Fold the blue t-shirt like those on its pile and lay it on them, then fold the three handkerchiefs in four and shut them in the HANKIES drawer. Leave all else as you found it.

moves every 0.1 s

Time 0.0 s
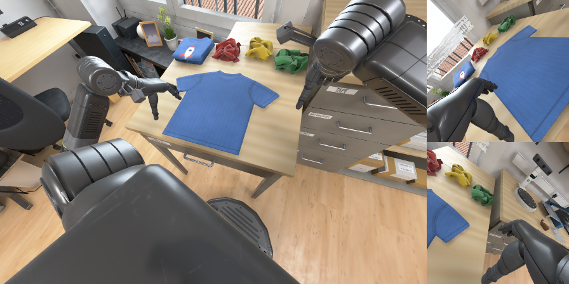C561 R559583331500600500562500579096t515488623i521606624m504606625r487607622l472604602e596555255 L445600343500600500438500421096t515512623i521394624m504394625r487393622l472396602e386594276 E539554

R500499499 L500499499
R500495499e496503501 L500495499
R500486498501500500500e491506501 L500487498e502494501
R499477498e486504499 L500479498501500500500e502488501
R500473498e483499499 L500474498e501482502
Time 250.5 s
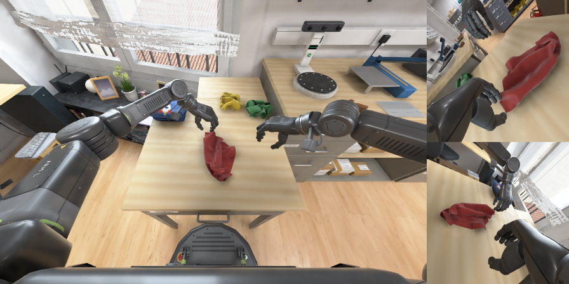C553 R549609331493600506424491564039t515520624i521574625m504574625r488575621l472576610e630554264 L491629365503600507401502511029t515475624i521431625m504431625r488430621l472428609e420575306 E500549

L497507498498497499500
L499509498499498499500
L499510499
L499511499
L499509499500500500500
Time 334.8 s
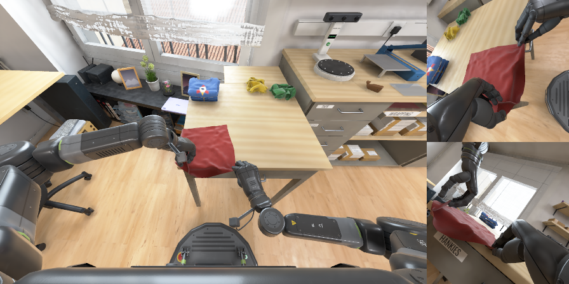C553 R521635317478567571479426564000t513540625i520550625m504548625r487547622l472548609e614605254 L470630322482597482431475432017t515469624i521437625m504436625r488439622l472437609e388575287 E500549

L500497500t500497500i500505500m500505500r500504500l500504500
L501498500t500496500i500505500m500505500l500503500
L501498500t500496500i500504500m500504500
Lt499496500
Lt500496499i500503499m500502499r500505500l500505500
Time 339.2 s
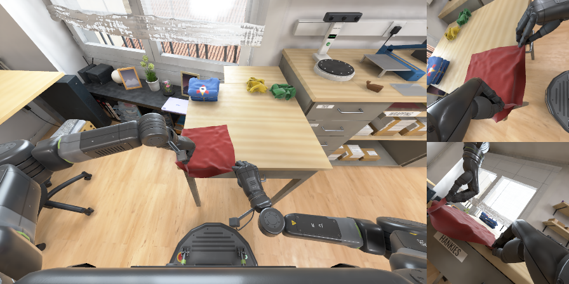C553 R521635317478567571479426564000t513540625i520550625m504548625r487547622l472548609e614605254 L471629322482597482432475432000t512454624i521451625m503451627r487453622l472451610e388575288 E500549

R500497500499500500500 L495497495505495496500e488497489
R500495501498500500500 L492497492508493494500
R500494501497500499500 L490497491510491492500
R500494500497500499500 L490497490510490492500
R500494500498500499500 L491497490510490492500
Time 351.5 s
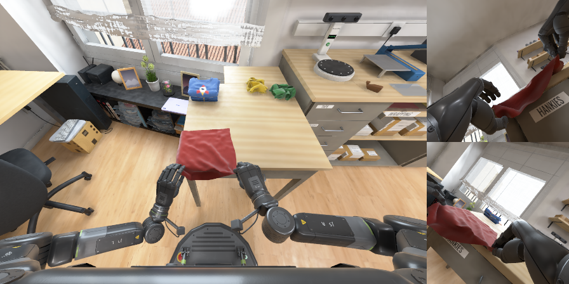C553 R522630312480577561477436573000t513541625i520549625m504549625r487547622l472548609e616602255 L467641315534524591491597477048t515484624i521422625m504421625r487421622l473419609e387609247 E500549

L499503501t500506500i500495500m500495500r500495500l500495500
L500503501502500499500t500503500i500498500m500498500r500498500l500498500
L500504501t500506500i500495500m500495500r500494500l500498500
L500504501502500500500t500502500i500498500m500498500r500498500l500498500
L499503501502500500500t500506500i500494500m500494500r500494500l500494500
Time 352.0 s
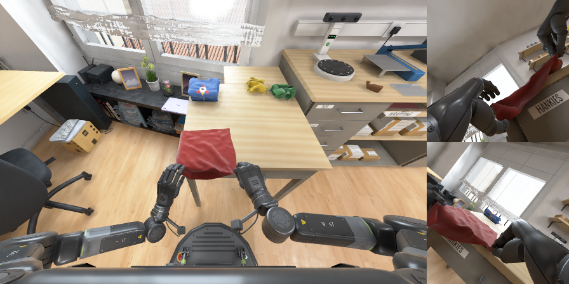C553 R522630312480577561477436573000t513541625i520549625m504549625r487547622l472548609e616602255 L466643315534521592492598481059t515490624i521416625m504416625r487415622l473414609e388611247 E500549

L500503501502500499500t500501500i500498500m500499500r500499500l500497500
L500504501t500507500i500493500m500494500r500494500l501497500
L500503501501500499500t500501500i500499500m500499500r500499500l500499500
L499502501t500506500i500495500m500494500r500494500l500495498
L500502501501500500500i500497500
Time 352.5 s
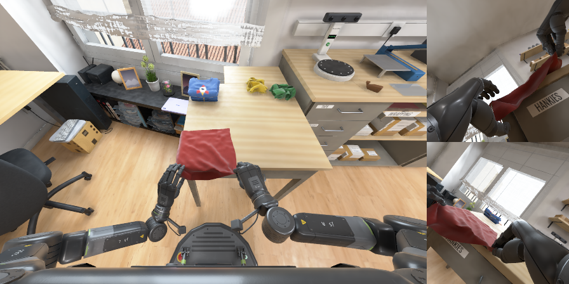C553 R522630312480577561477436573000t513541625i520549625m504549625r487547622l472548609e616602255 L466645316534518592494598483071t515496624i521410625m504410625r487410622l473409609e390612247 E500549

hold
hold
hold
hold
hold
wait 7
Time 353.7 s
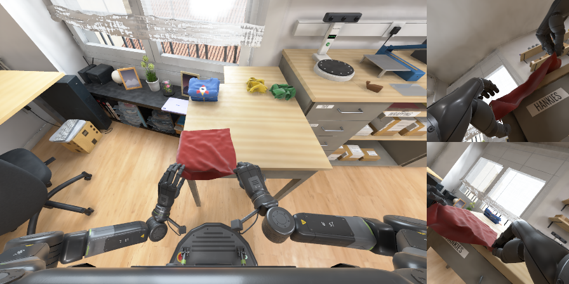C553 R522630312480577561477436573000t513541625i520549625m504549625r487547622l472548609e616602255 L466645316534518592494598483075t515498624i521408625m504408625r487407622l473409609e391613248 E500549

L500500506t500499500m500501500r500501500l499498499e502500506
L500500511t500498500i500501500m500502500r500502500
L500499512
L500499509t500497500i500504500m500503500l499499500
Lt500495500i500503500m500501500r500503500
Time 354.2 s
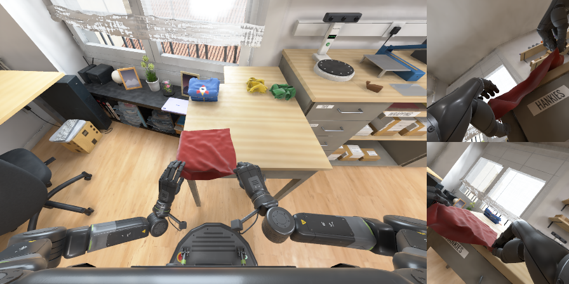C553 R522630312480577561477436573000t513541625i520549625m504549625r487547622l472548609e616602255 L466645320534518592494598483072t515497624i521410625m504410625r487409622l473411609e391612250 E500549

L500498501t501490501i500505501m500502500r500505500l499501500
L500497500t500498500i500501500m500501500r500504500
L500496500t500494500i500504500m500502500r500505500l500504500
L500496500t499500500i500501500m500502500r500501500l500502500
L499496500t500497500i500505500m500505500r500505500l500504500
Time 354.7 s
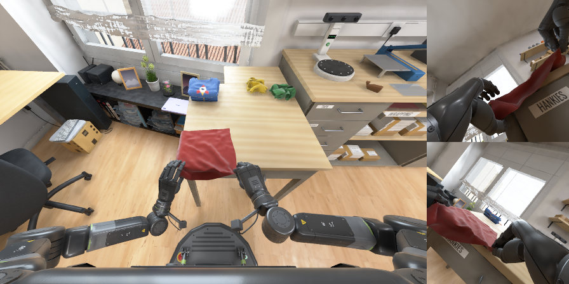C553 R522630312480577561477436573000t513541625i520549625m504549625r487547622l472548609e616602255 L466644320534518592494598483060t515489624i521415625m504412625r487415622l472414609e391612250 E500549

L499497498i500504500m500505500
L500497496t500496500i500505500m500505500r500505500l500505500
L500497494i500504500m500505500r500503500l500503500
L500497492t500498500i500501500m500501500r500505500l500504500
L500497492t501493500i500504500m500502500r500505500l500504500
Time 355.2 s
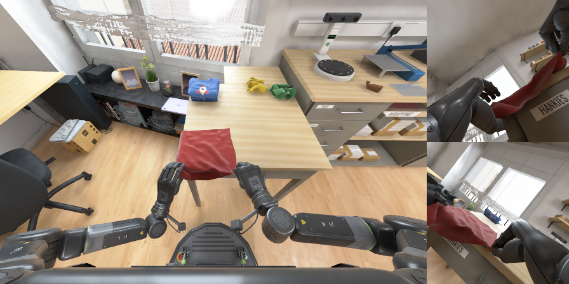C553 R522630312480577561477436573000t513541625i520549625m504549625r487547622l472548609e616602255 L466642317534518592493598483051t515486624i521420625m504419625r487421622l472419609e389611249 E500549

L500497492t500496500i500505500m500504500l500504500
L500496493t500496500m500505500r500503500l500503500
L500496494499500500500t500497500i500505500m500505500r500505500l500505500
L500496496t500496500i500505500m500505500
L500497496499500501500t500496500i500505500m500505500r500506500l500505500
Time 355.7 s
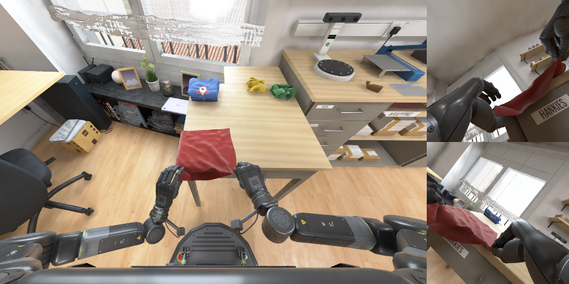C553 R522630312480577561477436573000t513541625i520549625m504549625r487547622l472548609e616602255 L466640314534519592494598483038t515480624i521427626m504425625r487428622l472426609e388610247 E500549

L500497496498500501500t500496500i500505500m500505500l500504500
L500497497t500496500i500505500m500505500r500505500l500505500
L500497498498500500500t500496500i500505500m500505500
L500497498497500501500t500496500i500506500m500505500r500505500l500505500
L500497498497500501500t500496500m500505500
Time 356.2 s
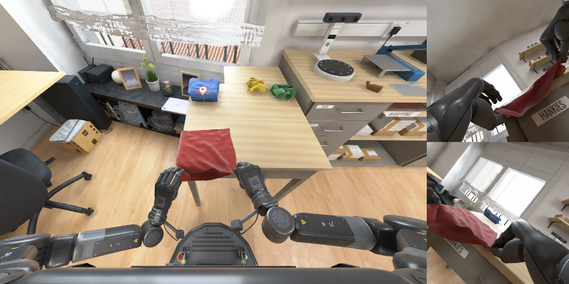C553 R522630312480577561477436573000t513541625i520549625m504549625r487547622l472548609e616602255 L466639312534523591492597479025t515474624i521435626m504433625r487434622l472432609e386608246 E500549

L499497498497500501500t500495500i500506500m500505500r500506500l501505500
L500497499497500501500t500495500m500505500l501504500
L500497500497500501500t500495500m500505500
Lt500499500m500501500r500502499l500503500
Lt500494499i500505499m500501500r500506500l500506500
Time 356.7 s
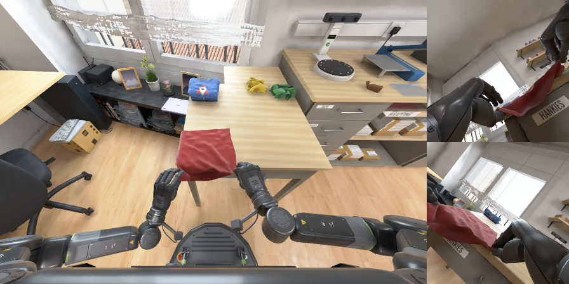C553 R522630312480577561477436573000t513541625i520549625m504549625r487547622l472548609e616602255 L466638311533528590491596474012t516468624i521441626m504440625r487440622l473438609e384607245 E500549

Lt499498500i501500500m500501500r500500499l499500500
Lt500496499i500502499r500504500l500504500
Lt500501500i500497500r500497500l500497500
hold
hold
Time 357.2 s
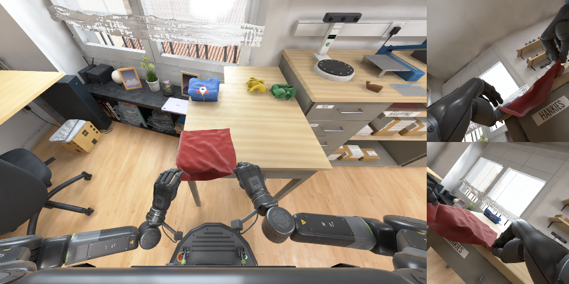C553 R522630312480577561477436573000t513541625i520549625m504549625r487547622l472548609e616602255 L466638311534527590491596474009t515465624i521441625m504441625r487442622l472440609e384607245 E500549

hold
L500500500t500498500i500502500m500502500r500502500l500502500
L500500500499500501500t500497500i500501500m500501500r500505500l500505500
L500500499t500499500m500502500r500503500l500502500
L500500500499500501500t500496500i500504500m500505500r500506500l500506500
L500499500499500500500r500506500l500506500
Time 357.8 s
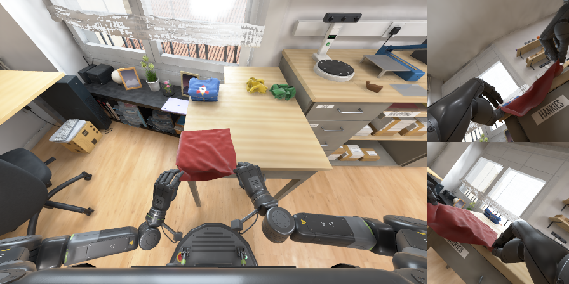C553 R522630312480577561477436573000t513541625i520549625m504549625r487547622l472548609e616602255 L466638311533529590490596473006t515464624i521442625m504443625r487445622l472442609e383606245 E500549

L500499501498500500500i500504500m500505500
L500499501t500496500i500505500m500505500r500506499l501506500
L500498501499500501500m500505500
Lt499495500i500505500m500506500
Lt499493499i500506498m500505499
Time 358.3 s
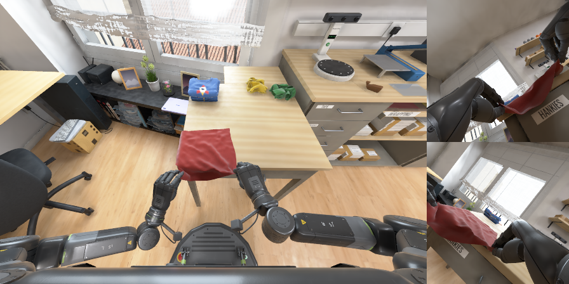C553 R522630312480577561477436573000t513541625i520549625m504549625r487547622l472548609e616602255 L466638311533531589489595471000t515462625i521447626m504450626r487453621l473451610e383605245 E500549

Li500506499m500502499
Lt500487496i499507498m500504498
Lt502480492i499511496m501506496
Lt502475490i498513495m501508496
hold
Li498513495
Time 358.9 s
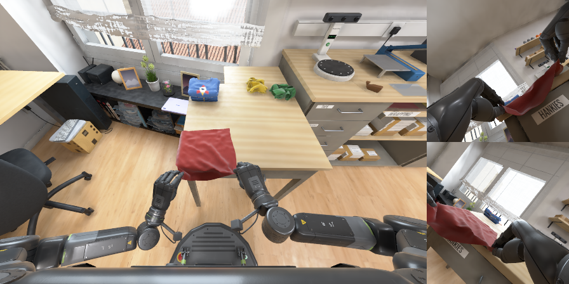C553 R522630312480577561477436573000t513541625i520549625m504549625r487547622l472548609e616602255 L466638311533531589489595471000t515462626i521449626m504452625r487453621l473451610e383605245 E500549

hold
L499498501498500500500
L498496501495500501500
L498494501492500503500t502474490
L497492501490500504500
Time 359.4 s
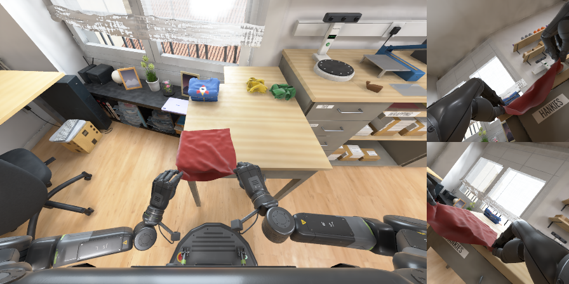C553 R522630312480577561477436573000t513541625i520549625m504549625r487547622l472548609e616602255 L465636311532539586487592463000t515463626i522450626m504452626r487453621l473451610e381603244 E500549

L496491502488500505500
L496490503487500505500
L497490502487499505500
L497490502486499505500m500507497
L497491502486498505500
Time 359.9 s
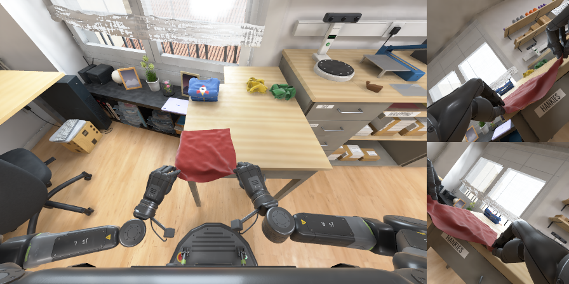C553 R522630312480577561477436573000t513541625i520549625m504549625r487547622l472548609e616602255 L463632312526561574479579442000t515463626i522450626m504453626r487453621l473451610e374594243 E500549

L498491503487498504500
L498491503489498504500t502473490i498512495
L498493502491499503500
L499496501493500502500
L500498501
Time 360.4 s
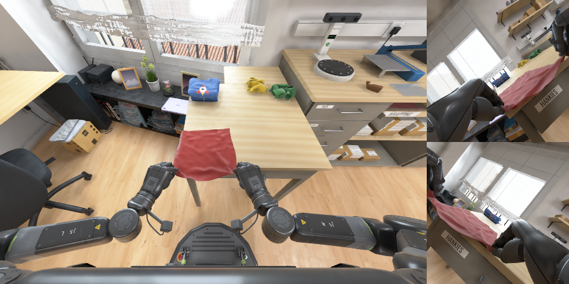C553 R522630312480577561477436573000t513541625i520549625m504549625r487547622l472548609e616602255 L462630312521574563477567429000t514462626i520449626m503453626r487453621l473451610e372589245 E500549

hold
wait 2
R500496503 L499496503
R500493506 L499493506
R500489510499500499500 L498490509e497492507
R499488514498500499500 L497488512499501501500
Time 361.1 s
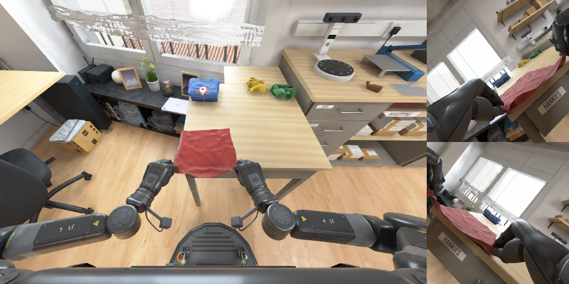C553 R522628314481577561476436573000t513541625i520549625m504549625r487547622l472548609e616602256 L461627314521574563477567430000t514462626i520449626m503453626r487453621l473451610e371588247 E500549

R499486517e499493516 L496487514
R499486518498500500500 L497487515499501501500
R499486520495500499500 L498486517497500501500
R499485522493500498500 L498485519494500502500
R499484525492499497500 L498484521492499502500
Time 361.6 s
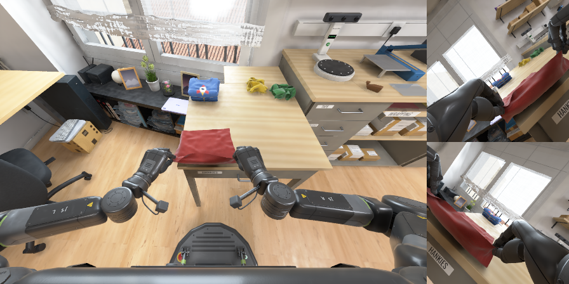C553 R521621324482581555475442578000t513541625i520549625m504549626r487547622l472548609e615597266 L460621322520578559474563426000t514462626i520449626m503453626r487453621l473451610e370582251 E500549

R498485527491499497500 L498485523492499503500
R498487528491499497500 L498487523492499503500
R498490527490499497500e493482526 L498490523491499503500
R498493525489499496500e493481525 L499493521489499503500
R498496524489499496500e491483523 L499496521488499504500
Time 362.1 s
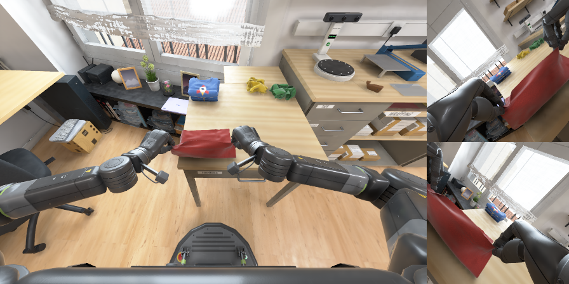C553 R520615337487591540470458586000t513541625i520549625m504549626r487547622l472548609e611589279 L458615333515588546473548417000t514462626i520449626m503453626r487453621l473451610e371578260 E500549

R498498523489499496500 L499498520488499504500
R498499522488499496500 L499499519488499504500
R498499521488499496500 L499499519487499504500
R498499521488499496500 L499499519487499504500
R498499520488499496500 L499499518487498504500
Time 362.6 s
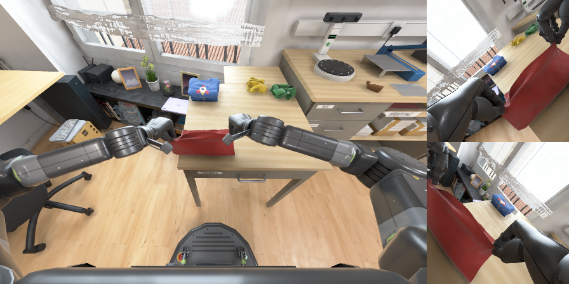C553 R519616348493598519466480592000t513541625i520550625m504550626r487547622l472548609e605582289 L457616343507597525472526408000t514462626i520449626m503453626r487453621l473451610e376575272 E500549

R498500520488498496500 L499500518487498504500
R498503521488499495500 L499503519487499504500e514491524
R498506522488499495500 L499506520486499504500
R498509521488499495500 L499509521486498504500
R498512520488499495500 L499512520486498504500
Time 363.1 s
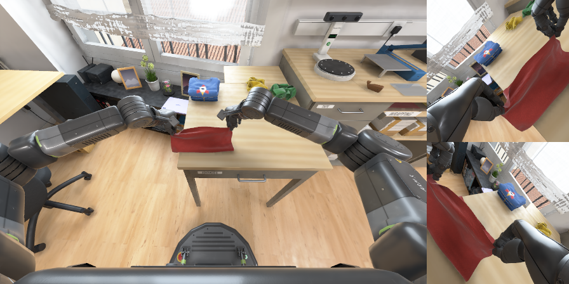C553 R518618358501600496463504593000t513542625i520550625m504550626r487547622l472548609e595577298 L456619353500600500473500404000t514462626i520449626m503454626r487453621l473451610e384571284 E500549

R498514519489499495500e476493515 L499513518486498504500
R498514518490499496500 L499513516487498504500
R499515515490499496500 L499514515488499504500
R499516513491499496500 L499516513489499503500
R499514510493499497500 L500514510491499502500
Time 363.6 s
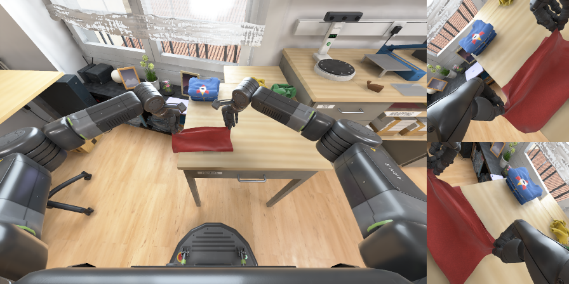C553 R517627367510597476463526589000t513542625i520550626m504550626r487547622l472548609e582575305 L456627361494597476477475406000t514462626i520449626m503454626r487453621l473451610e396572294 E500549

R499510507495500498500 L500511507494499502500
R500505503497500498500 L500505503
hold
L500498499500500500500
hold
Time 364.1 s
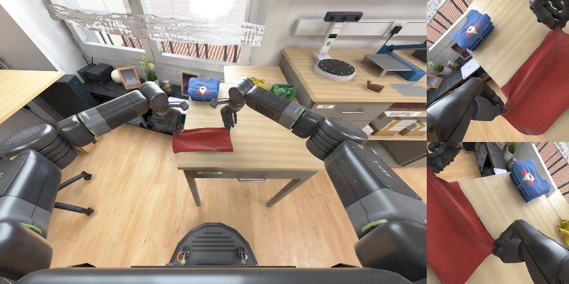C553 R517630368512595471463531587000t513542625i520550626m504550626r487547622l472548609e577575306 L455630362493595470478469407000t514462626i520449626m503454626r487453621l473451610e399572296 E500549

hold
hold
hold
R501498498 L501499498
R501498497 L501498497
hold
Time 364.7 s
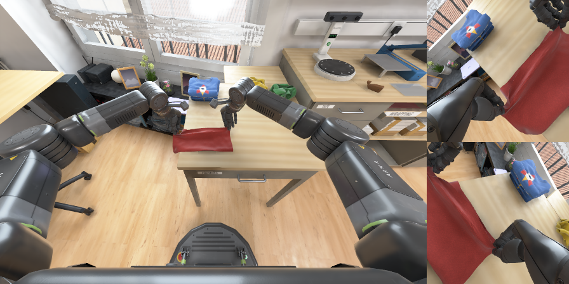C553 R517630368512595471463531588000t513542625i520550626m504550626r487547622l472548609e577575306 L455630362493595470478469408000t514462626i520449626m503454626r487453621l473451610e399572296 E500549

hold
hold
R501505500503501501500 L499503504501500500500
R501509501505502502500 L499508509503501500500
R502511501506502503500 L500509509503502499500
R501508501506502503500 L500507507503502499500
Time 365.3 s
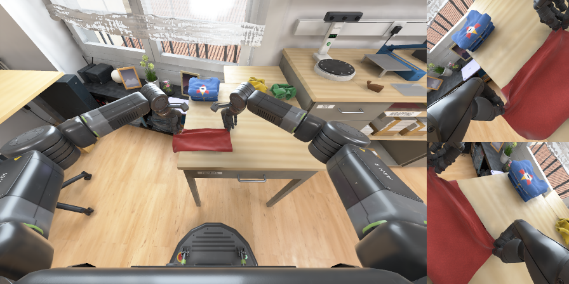C553 R517633369509597476464525590000t513542625i520550626m504550626r487547622l472548609e580578305 L455633365493596472476472407000t514462626i520449626m503454626r487453621l473451610e400574297 E500549

R501506499506502502500 L499504505504501499500
R501504498506503502500 L499502503504501500500
L500500501502501500500
R501501499
hold
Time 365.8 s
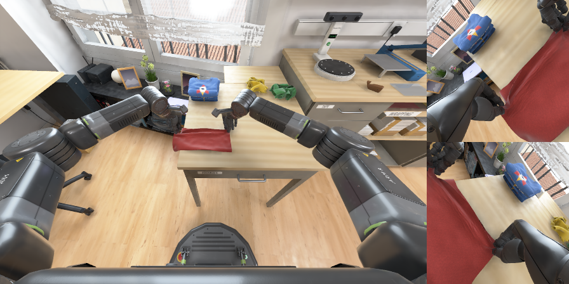C553 R517635369506598484467517593000t513542625i520550626m504550626r487547622l472548609e582580303 L455634367493597477474476406000t514462626i520449626m503454626r487453621l473451610e400575296 E500549

R502501499 L502499499
R504501499 L504499499
R507501499 L506499499
R509501499 L507499499
R510501498 L508498499
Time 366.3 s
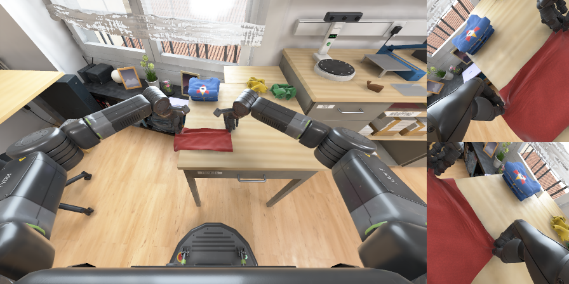C553 R519635370506598484467517593000t514542625i520550625m504550626r487547622l472548609e584580302 L457634367493597477475476406000t514462626i520449626m503454626r487453621l473451610e401575297 E500549

R511501498 L510498499
R511501499500500500500 L511499499
R508501499 L507499499
hold
hold
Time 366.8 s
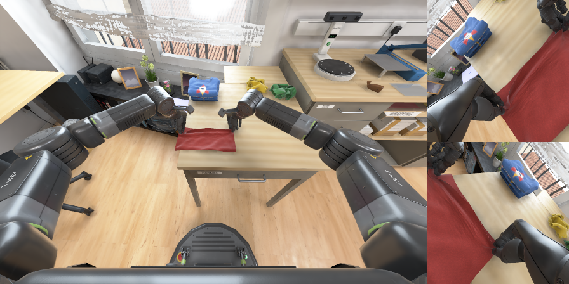C553 R522635370506599484467517593000t514542625i520550625m504550626r487547622l472548609e586580301 L460634367493597477475476406000t514462626i520449626m503454626r487453621l473451610e403575298 E500549

hold
hold
hold
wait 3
R501499499498500499500 L501499502499500500500
R501497501496500499500m500494497 L501499505497500500500
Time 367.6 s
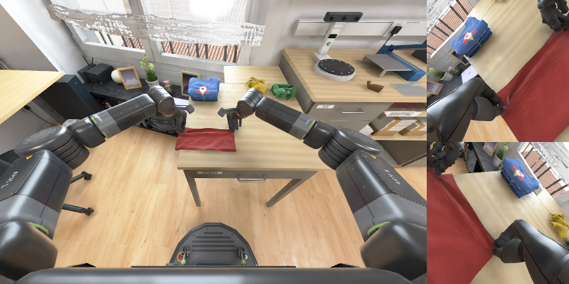C553 R523635369507598482467519592000t514542625i520550626m504550626r487547622l472548609e586580302 L461634368493597476474475407000t514462626i520449626m503454626r487453621l473451610e404575299 E500549

R500496503495500498500t503513495i500492497m500497498r500502500l500503500 L501499506497500501500
R499496504496500498500t502506498i501498499m500500499r500504500l500505500 L500498506497500501500
R498498504496500498500t502495499i501507500m500508499r500510500l500510500 L500499505497500501500t503480493i500508497m501501498r500497501l499498500
R498499505496500499500t501499500i500502499m500502499r500505500l500505500 L501499505498500501500t502488496i501504498m501498499r500496501l499496500
R499499506496500499500t501493500i500507499m500507499r500508500l500507500 L501500505498500501500t501500498i501494500m500489500r500490501l499490500
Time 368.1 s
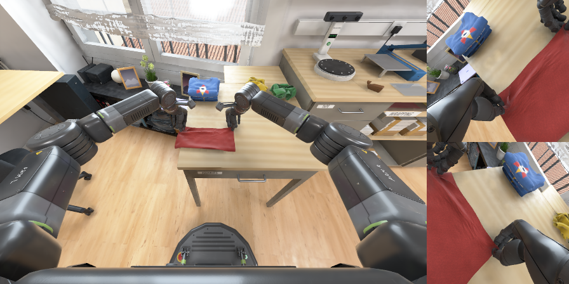C553 R522634372509596474468528591000t515540624i521554625m504554625r487555622l472556609e580578304 L461634371492595470475469408000t515462626i521449626m504450626r487450622l472449609e408575301 E500549

R499499507496500499500t500496500i500504499m500503500r500503500l500503500 L502500506498500501500t501496499i501499500m500496500r500497500l500496500
R499499508496500498500t500492500i500508500m500508500r500508500l500507500 L502500506t500502498i500494499m500492499r500493500l500494500
R499498509t500497500i500502500m500502500r500503500l500503500 L502500506499500500500t500502500i500497500m501498500r500498500l501498500
R500497509498500499500t500493500i500506500m500507500r500507500l500508500 L501499507t500508500i500492500m500492500r500492500l500492500
R501496508t500497500i500503500m500503500r500503500l500504500 L501499508t500503500i500497500m500498500r500497500l500497500
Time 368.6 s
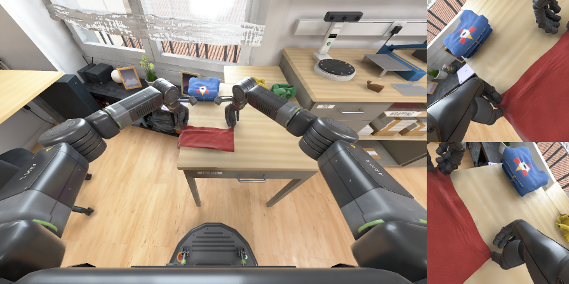C553 R522634376511594468468534589016t515531624i521562625m504562625r487563622l472565609e573576307 L461635375492594468475467409008t515465624i521442625m504441625r487441622l472439610e414574304 E500549

R502493506502498501500t500493500i500507500m500507500r500507500l500507500 L501500508500500501500t500507500i500491500m500493500r500493500l500493500
R505488505505497502500t500497500i500503500m500502500r500503500l500502500 L500500509t500502500i500495500m500499500r500498500l500498500e513495506
R509482504506497502500t500496500i500504500m500504500r500504500l500504500 L501497511500502500500t500507500i500488501m500494500r500493500l500493500
R512478504506497502500e518491498 L500495513502503499500t500503500m500498500r500498500l500497500
R514478502506497502500 L500494511502503499500t500508500i499486501m500493500r500493500l500493500
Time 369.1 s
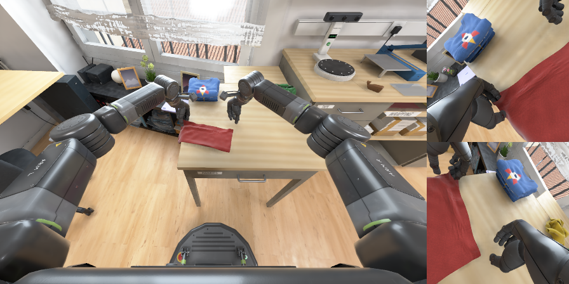C553 R525626380510597477463525589027t515526624i521568625m504568625r487568622l472570609e577573307 L461634381491595469472467410022t515471624i521433625m504435625r487435622l472432610e419572306 E500549

R516478501506497503500t500499500r500501500 L498491509503504499500t500503500i499492500m500498500r500498500l500498500
R517480499508496504500 L495487502507507497500t500506500i500492500m500494500r500494500l500495500
R520482497510494506500t500499500m500501500r500501500 L491484494511509495500t500503500i500501500m500497500r500497500
R523484495511493507500 L485481486513510494500t500504500i501502500m500496500r500496500l501496500
R525485496511494507500 L482480483513511494500
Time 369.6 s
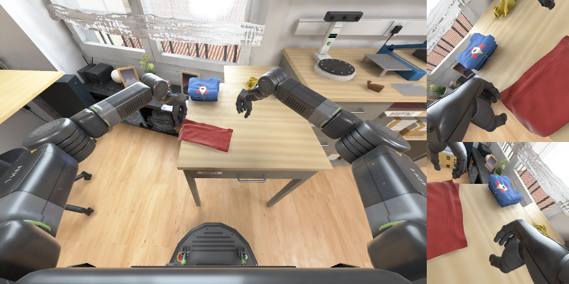C553 R536617380502600494453506588028t514525624i521568625m504569625r487569622l472571609e593573300 L457627380494599486458485411034t515477624i521427625m504429625r487428622l472427610e408572302 E500549

R529486496511494506500 L481484482513511494500m500498500
R531487495511493506500t501499500i500501500l501501500 L484488484513511493500t500501500r500499500l500499500
R535487495511493507500 L487494485511510493500t500501500
R534489495511494506500l500501500e529500474 L489498487509510492500i500499500m500499500r501499500l500498500
R522493496507497504500 L491500488508510492500t500501500
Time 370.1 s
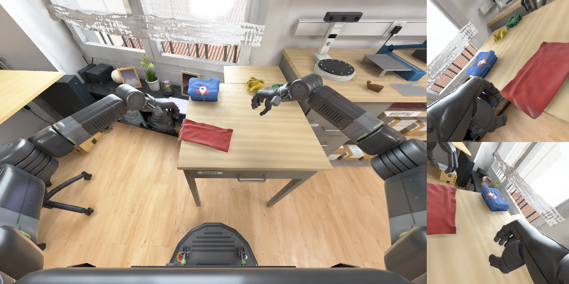C553 R552611379491599514444483581030t515524624i521569625m504569625r487570622l473572609e610574288 L450623374506600507441509420037t515479624i521427625m504427625r487427622l473425610e389575288 E500549

R508496498 L491500489508509492500t500501500r500499500
L491502489508509491500
L491503489509510491500t500501500m500499500
L493503490509509492500
L495504490509509492500t500501500i500499500r500499499l500499500
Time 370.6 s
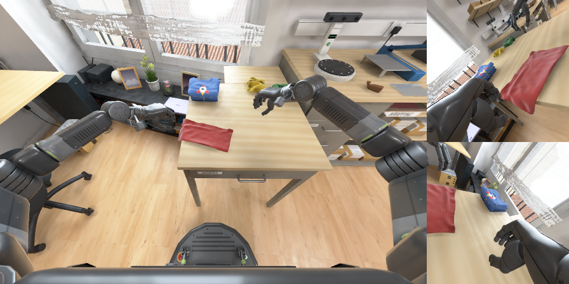C553 R553611379490598514444482581030t515524624i521569625m504569625r487570622l472572609e612574286 L447624369523595520431530434038t515480624i521426625m504426625r487426622l473424610e382580277 E500549

L496506490508510492500
L496507492508509492500r500499500
L498504495506505495500
hold
hold
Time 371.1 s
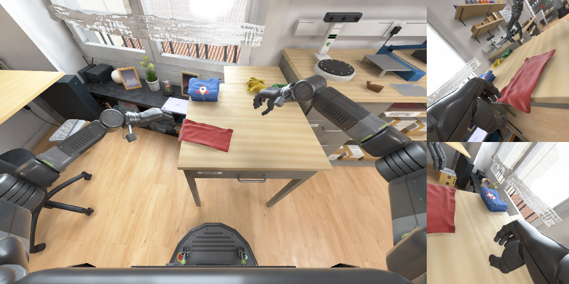C553 R553611379490598514444483581030t515524624i521569625m504569625r487570622l472572609e612574286 L446627367533590527429543445039t514480624i521426625m504426625r487425622l473423610e381586272 E500549

hold
L500499499
R500499498 L500499498 B501500500
R500499496 L500499496e497496500 B503500500
R500500494 L500499494 B505500500
R500500492 L500499492 B507500500
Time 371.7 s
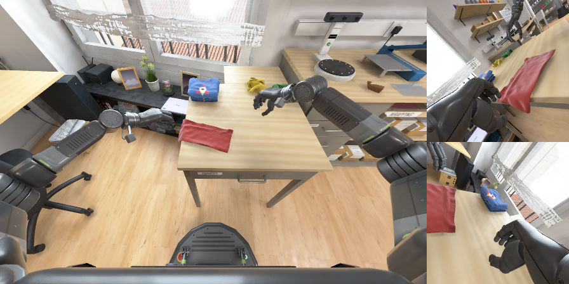C553 R552611377490598514444483581030t515524624i521569625m504569625r487570622l472572609e612574285 L446626365533591526429542444039t514480624i521426625m504426625r487425622l473423610e380585271 E500549

R501499490 L500499490 B509500500
R501498488 L500499488 B511500501
R500499487 L500499487 B512500501
R500499486 L501499486 B513500500
R501499484 L501499485 B514500500
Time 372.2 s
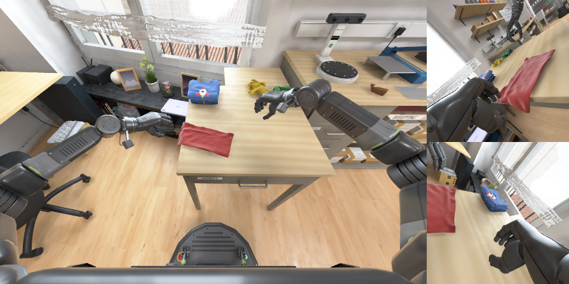C553 R553611371490598515444482581030t515524624i521569625m504569625r487570622l472572609e616574281 L446626359533591526429542444039t514480624i521426625m504426625r487425622l473423610e377584266 E500549

R500499483 L500499483 B516500501
R500499483 L500499483 B516500501
R500499483 L500499483 B516500500
R501499483 L500499483 B516500500
R500499482 L501499482 B516500501
